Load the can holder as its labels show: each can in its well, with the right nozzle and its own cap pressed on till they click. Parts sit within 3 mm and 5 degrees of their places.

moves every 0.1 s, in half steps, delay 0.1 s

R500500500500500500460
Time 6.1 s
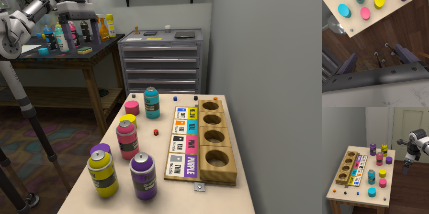C532 R434542417507598484461488409110e379502499

R506502498
R516506492500498498500e524510496
R536512483500496496500e552524493
R561520471502496494500e564512483
R579528464502494490500e567494469
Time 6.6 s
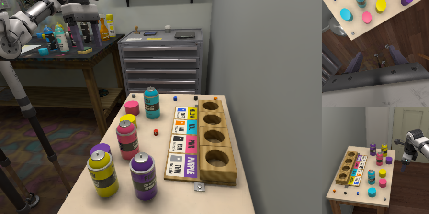C532 R440544415510598484463488408071e385505499

R591530458502490488500e571496465
R597532456502488486500e585518462
R599532456502488484500e583522458
R599534456504488484500
R597534456504488484500
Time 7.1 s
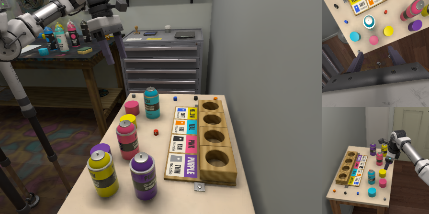C532 R465553403522597488471495405070e406507489

R591536458502490484500
R585538462500492486500
R565534471500494490500
R536530483502496494500
R516522494
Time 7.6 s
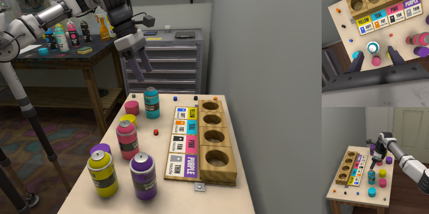C532 R486562394532594492478500403070e421508476

R506514500
R500508500498500498500
hold
R500500500
hold
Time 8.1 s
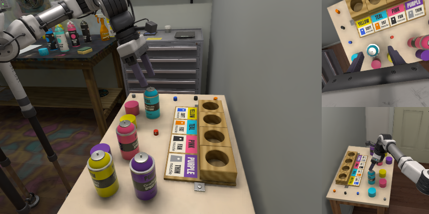C532 R487565393534594492478500402070e422510475

hold
R502498504
R506494510500498500500
R508500514
R508510516500496498500
R508518512
R504518506
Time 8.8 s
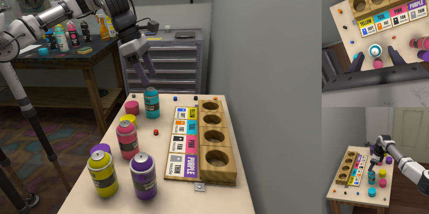C532 R489566396534594493480500402070e421510477

R500514502500498500500
R500510500
hold
hold
R500502500
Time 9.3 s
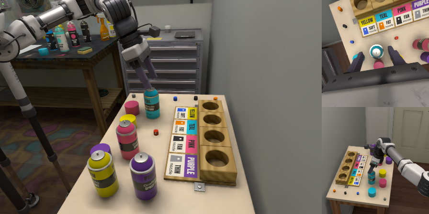C532 R489569397535594493481500402070e421511477

R500510500
R500522500
R500540500
R500556500
R500562500
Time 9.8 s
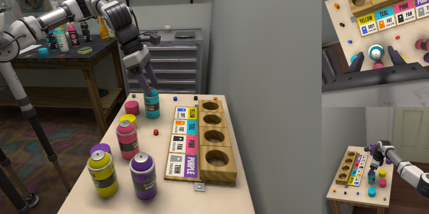C532 R489576397535594493481500402070e422513477

R500560500
R500544500
R500528500500500500460
R498516500500500500460
R500510500500500500460
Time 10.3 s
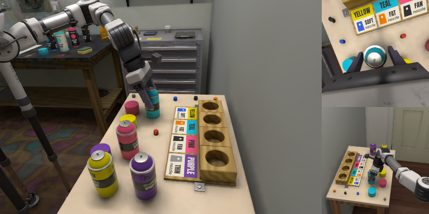C532 R489588397535594493481500402070e424520477

R500504500500500500460
R500502500500500500460
R500502500500500500490
R500502500500500500490
R500502500500500500490
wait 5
R500490500
R502476498
R518458490
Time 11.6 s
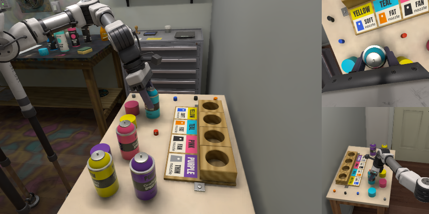C532 R489588397535594494481500402051e424520477

R538448481
R565450469500502500500
R585458460
R593468454500502498500
R595472454500502498500
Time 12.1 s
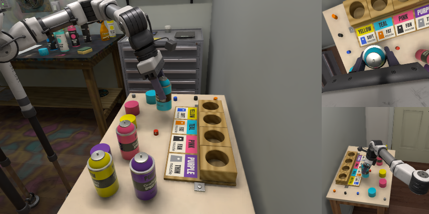C532 R502576390534594493481500402051e430517468

R597476454500504498500
R597480454
R591488456500502498500
R581494460
R559504473
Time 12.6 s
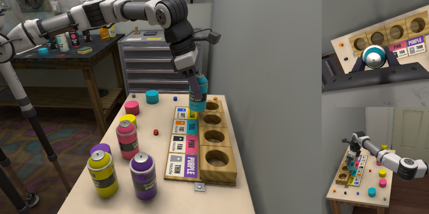C532 R528571378534594492478500402051e442520444

R532512485
R514514496
R504510500
hold
hold
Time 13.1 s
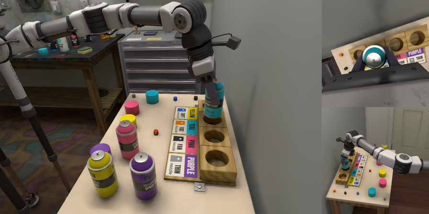C532 R537574374535593492478500402051e445523433

hold
R500508500
R500516500
R500522500
R500522500
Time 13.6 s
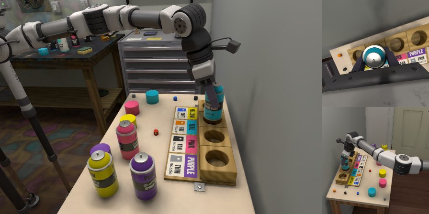C532 R537576374535593492478500402051e445524433

R500520500
R500518500
R498522500
R498526500
R500524502
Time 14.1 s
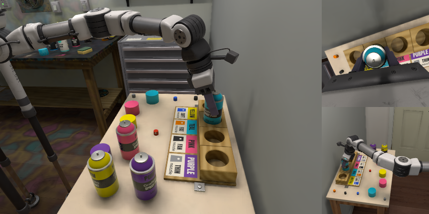C532 R537582374535593492478500402051e445527434

R500520500500502500511
R500514500
R500508500
hold
hold
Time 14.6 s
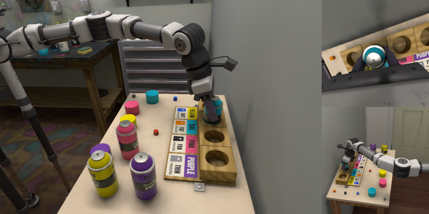C532 R537587374535593492477500403054e446529434

hold
hold
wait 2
R500488500
R498474500
R498448500
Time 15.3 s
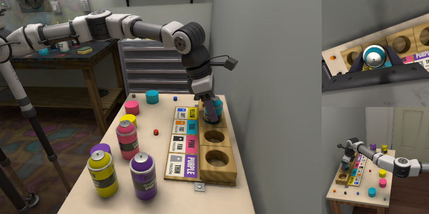C532 R537585374535593492477500403062e446529434

R494430496
R474424487500502500500
R452430479500504500508
R431444473500508500500
R413462464500510500500
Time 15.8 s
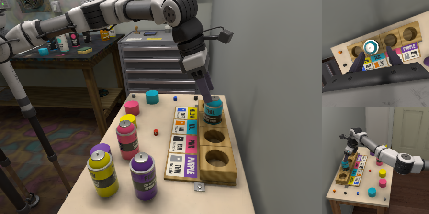C532 R529567370535593491475500403062e444519436

R403480460500512502500
R399490458500514502500
R399500458500516500500
R399504458500516500500
R399508456500514502500
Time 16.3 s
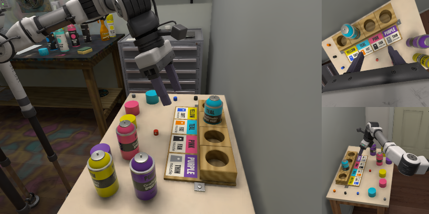C532 R503563360534593487463501407070e440512445

R399510458500514502500e498498506
R407514462500512502500
R419516468500508502500
R444518477500506500500
R470520485
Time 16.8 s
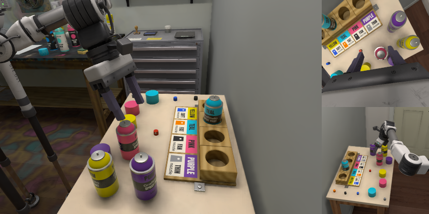C532 R478566350532593484453501412070e439510447

R488518494
R496512500
R500506502
hold
hold
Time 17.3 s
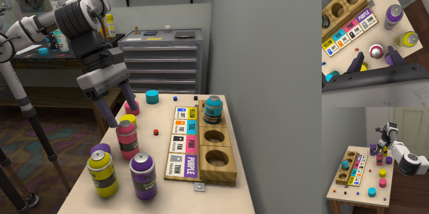C532 R476570349532593483453501412070e439511446

R502508500
R502520500
R500540500
R500556500
R500560500
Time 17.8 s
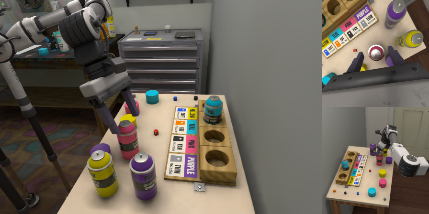C532 R476576349532593483453501412070e440513446

R500556500
R500544502
R500528500500500500460
R498516500500500500460
R500510500500500500460
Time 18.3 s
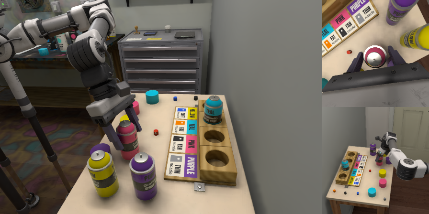C532 R476588349532593483453501412070e441519446

R500504500500500500460
R500500500500500500460
R500500500500500500490
R500500500500500500490
R500500500500500500490
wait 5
R500492500
R504480500
R524470502
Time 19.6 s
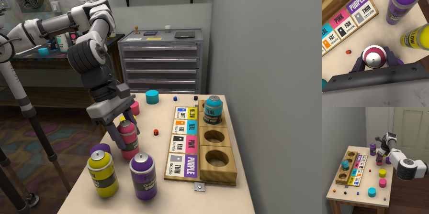C532 R476588349532593483453501412051e442520446

R548466505500498500500
R572464505
R588466506500496500500
R596470508500494500500
R598474508500494498500
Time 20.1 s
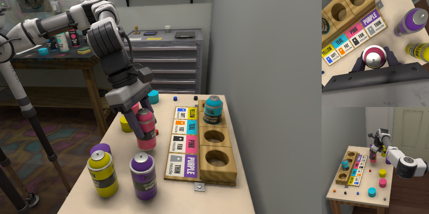C532 R491580350532594484454501411051e442518444

R598476508500494498500
R598478508500494498500
R600478508498496498500
R598482508498496498500
R588488508500496498500
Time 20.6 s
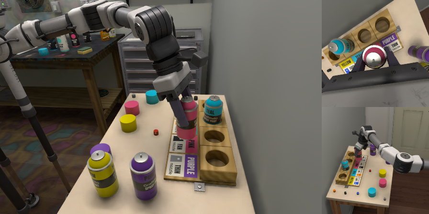C532 R515574352532594486459501409051e445520433

R574496505500496498500
R548504503
R524510500
R508512500
R502508500
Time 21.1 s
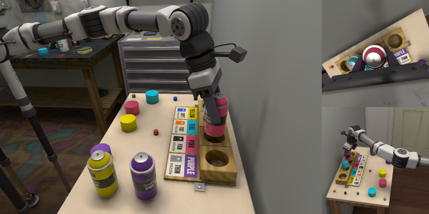C532 R534574353533593486461500408051e446524420

hold
hold
hold
R498502500
R498508500
R498512500
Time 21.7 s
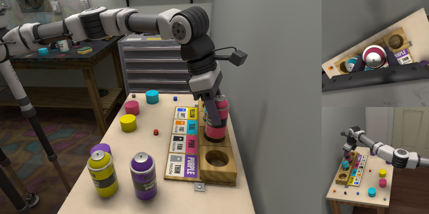C532 R534576353533593486461500408051e447525420

R498512500
R498514500
R500518500
R500524500
R500526500
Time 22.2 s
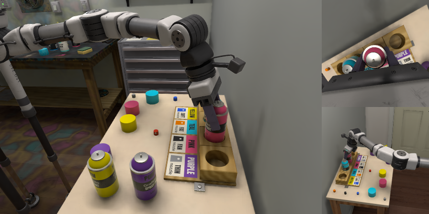C532 R534580354533593486461500408051e447527421

R500522500
R498518500500500500511
R498514500
R500508500
hold
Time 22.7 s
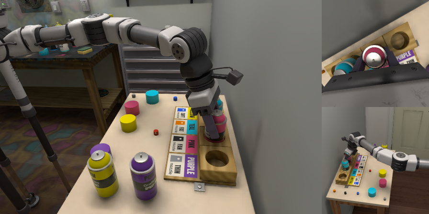C532 R534586353533593486461500408051e447530421

R500500500
hold
hold
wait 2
R500490500
R500476500
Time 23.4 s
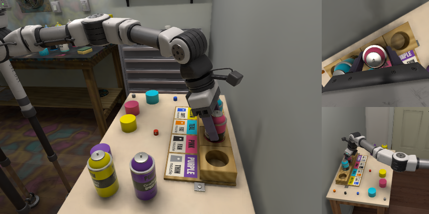C532 R534586353533593486461500408062e447530421

R498454500
R496434496
R484422488
R466426475500504500508
R449438461500506500500
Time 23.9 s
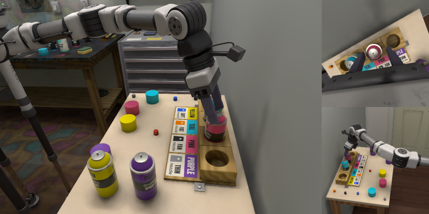C532 R532571351533593486461500408062e446523421

R433454449500508500500
R423472442500510500500
R419484440500512500500
R419492438498512498500
R417500436498512498500
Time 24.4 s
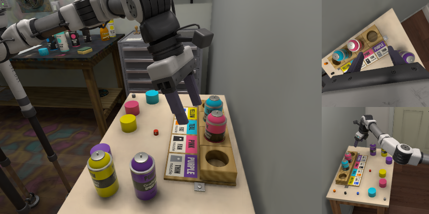C532 R512561337533593483453501412070e445515422

R417506436500512500500
R419510438500512500500
R431518449500510500500
R447526461
R470528477
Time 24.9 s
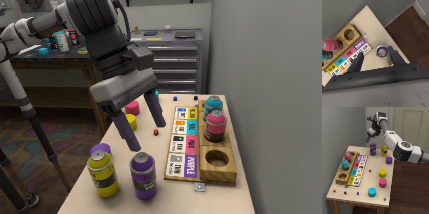C532 R493564322532592479444501417070e444513419

R488526492
R498520498
R500512500500502500500
R500506500
hold
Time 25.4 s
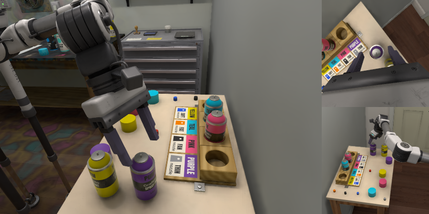C532 R489570319532592479444501417070e445515418

hold
hold
R500508500
R500520500
R502540500
R502554500
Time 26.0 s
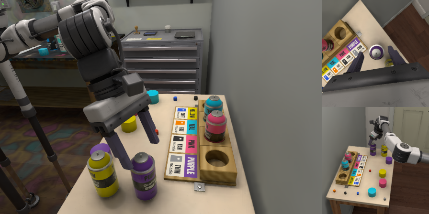C532 R489573319532592479443501418070e445516418

R500560500
R498558498
R500544500
R500528500500500500460
R500514502500500500460
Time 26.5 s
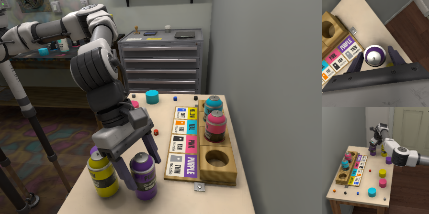C532 R489587319532592479443501418070e446523418

R500508500500500500460
R500504500
R500502500500500500460
R500500500500500500490
R500500500500500500490
R500500500500500500490
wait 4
R500490500
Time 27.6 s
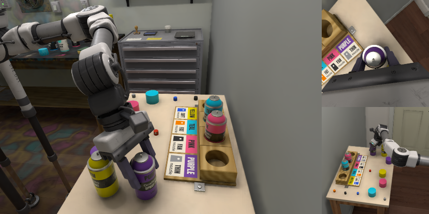C532 R489588319532592479443501418051e446524418

R502478500
R514462504500498500500
R530452511500496500500
R554450519500494500500
R576458525500490500500
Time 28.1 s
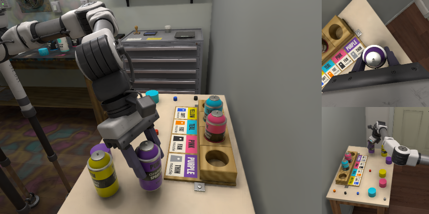C532 R494580321532593480445501416051e446521418

R589468530500486500500
R593474532500486498500
R595478532500486498500
R593482532500486498500
R583490528500488500500
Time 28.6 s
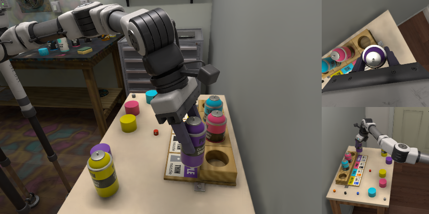C532 R518573329534593484456501410051e446521413

R570498523498490500500
R544506515500494498500
R522514508
R508514502500500498500
R502508500
